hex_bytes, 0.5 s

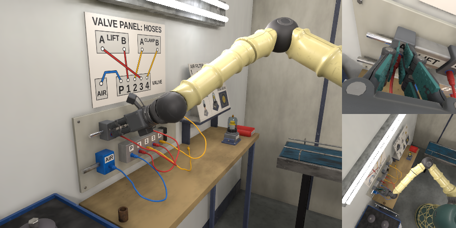R -180 240 759, -78 41 47, 51 0 86, 11. Camera 485, 0 24 97, 100 0 0

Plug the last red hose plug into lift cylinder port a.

80580F8048038137FFCE5
